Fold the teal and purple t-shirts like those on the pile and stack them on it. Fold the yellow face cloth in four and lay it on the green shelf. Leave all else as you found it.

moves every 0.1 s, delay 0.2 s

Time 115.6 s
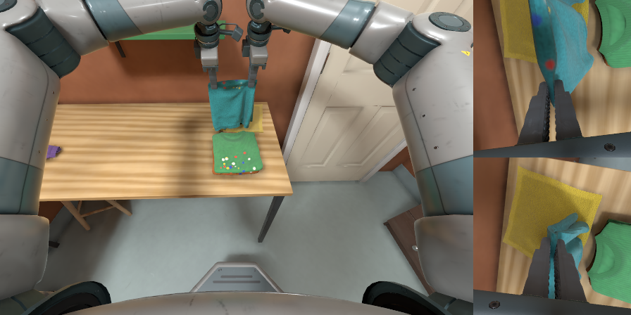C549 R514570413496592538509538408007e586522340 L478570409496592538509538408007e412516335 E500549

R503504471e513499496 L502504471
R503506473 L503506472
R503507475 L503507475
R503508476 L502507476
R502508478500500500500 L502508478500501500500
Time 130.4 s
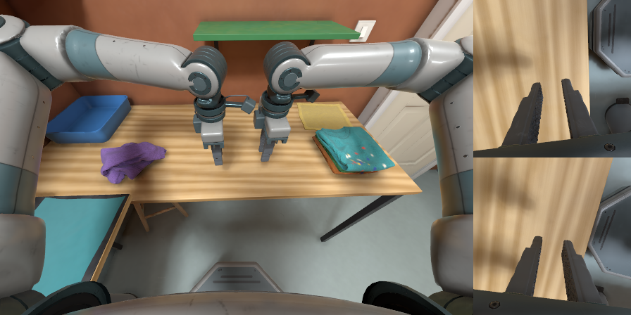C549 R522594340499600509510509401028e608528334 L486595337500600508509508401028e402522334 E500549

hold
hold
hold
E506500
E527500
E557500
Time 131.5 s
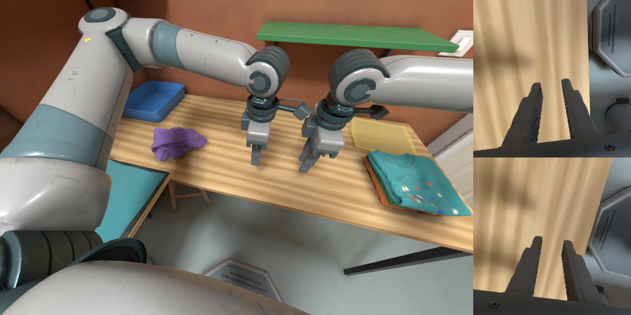C549 R560594326502600509473509404028e637528288 L525595335503600508472508404028e445522363 E521549

hold
hold
hold
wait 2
L494499506500496500532
L489499513499492500500
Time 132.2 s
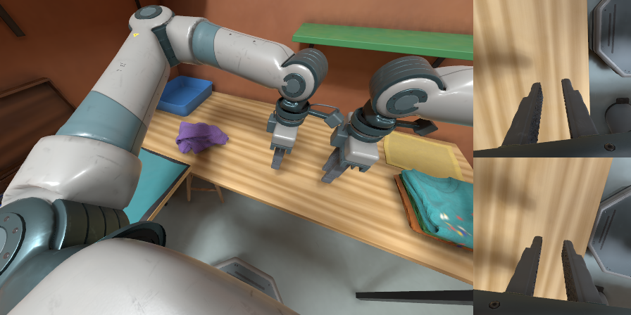C549 R566594321503600508466509406028e640528278 L532595333503600507465508407028e455522367 E526549

L484498520499489500500
L482498522498487500500
L481498524498486500500
L480499525498485500500
L479499526499484500500
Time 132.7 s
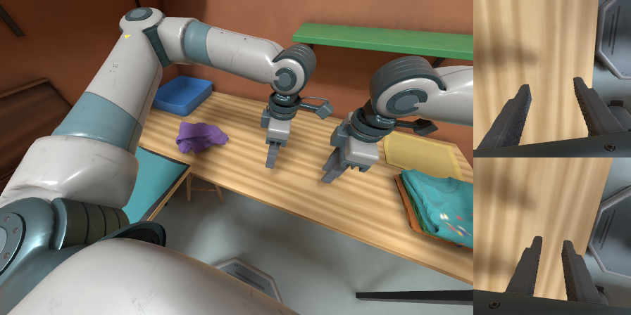C549 R566594321503600508466509406028e640528278 L528595339503600506476507403060e448523368 E526549

L479499526499483501500
L479498527498483501500
L479498527498482500500
L479499527498482500500e474503497
L479499527499481500500e476501496
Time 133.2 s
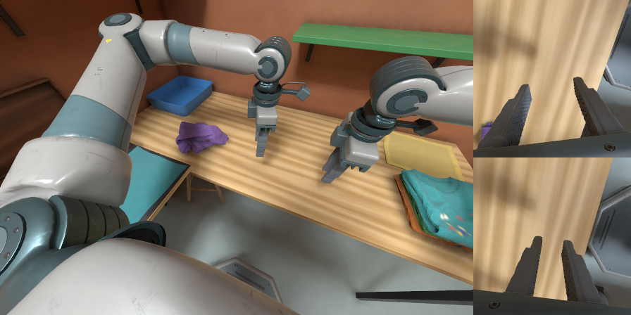C549 R566594321503600508466509406028e640528278 L519594351501600504500504400060e436525367 E526549

L479499527498481501500
L480499526498481501500
L481499525499480500500
L481500524500480500500
L481501523500480500500
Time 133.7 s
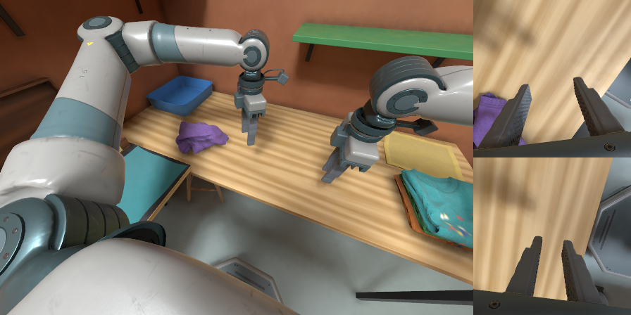C549 R566594321503600508466509406028e640528278 L510594363500600500529500404060e425526365 E526549

L482502522500481500500
L483502521500481500500
L484503520501482500500
L485503519501482501500
L486504518501483501500
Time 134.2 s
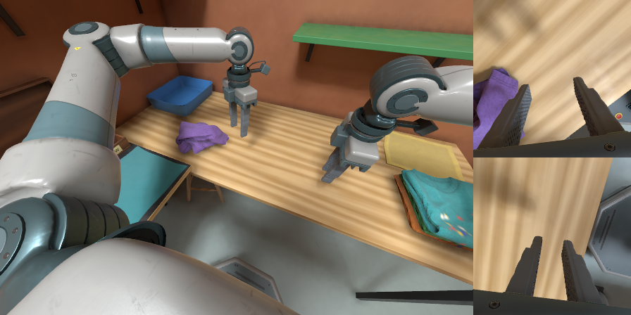C549 R566594321503600508466509406028e640528278 L502595373500600499556499417060e417528364 E526549

L487504516500483500500e493502498
L488504515500484500500e493501498
L489504513500485500500
L491504512501486500500
L492504510501487500500
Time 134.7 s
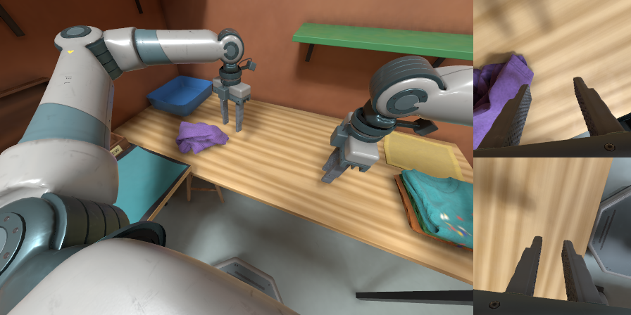C549 R566594321503600508466509406028e640528278 L495597382500600499576500435060e412530362 E526549

L493503509501489500500
L495502506500492500500
hold
hold
hold
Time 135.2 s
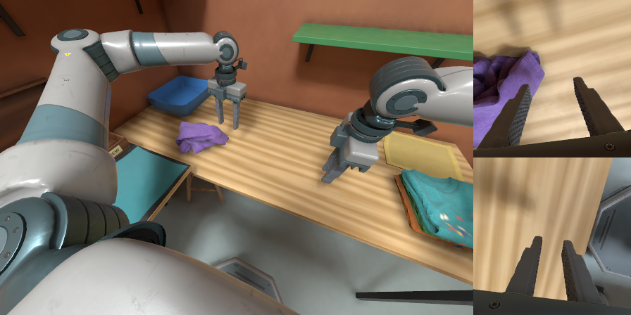C549 R566594321503600508466509406028e640528278 L492599386500600500586500450060e410531362 E526549

L500498498
hold
L500498499500503500480
L500499500500506500500
L500500501500510500500
L500500501501512500500
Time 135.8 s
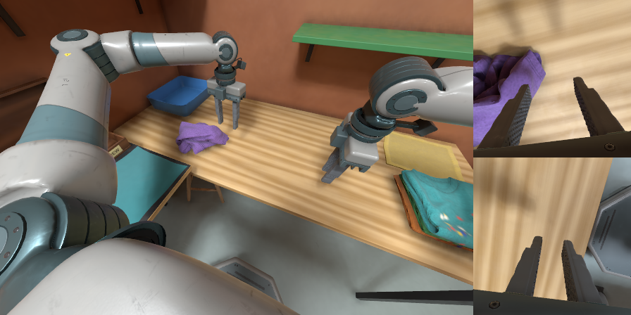C549 R566594321503600508466509406028e640528278 L491599387500600500587500450058e410531362 E526549

L500499501501513500500
L499499501500514500500
L499499501500515500500
L499500502500515500500
L500500502500516500500e503499501
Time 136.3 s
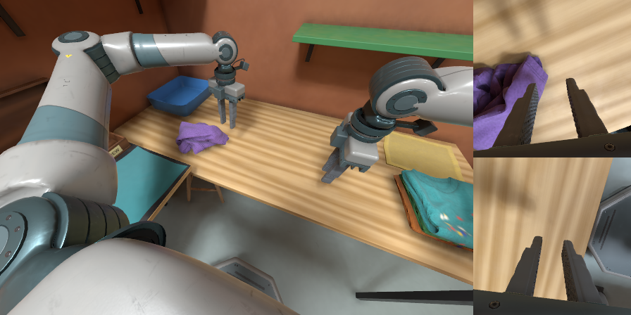C549 R566594321503600508466509406028e640528278 L491600388500600500577500436040e410532362 E526549

L500500502500516501500
L500500502500517501500
L499500502501518500500
L499501502500518500500
L499501502500519500500
